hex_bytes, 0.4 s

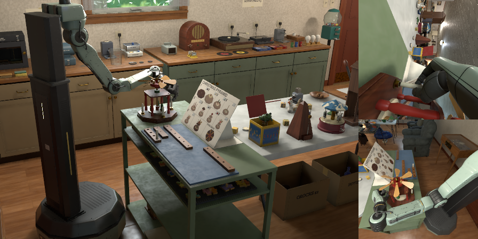R -44 867 2465, -3 54 -84, 98 -13 -12, 0, tips 20 44 148, 22 70 150, 9 54 76, -14 52 68. Base. Camera 1772, 0 38 92, 100 -1 0

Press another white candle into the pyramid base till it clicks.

81A7FD8068097E27E9FFF800800800800800800800800800800800800800800800
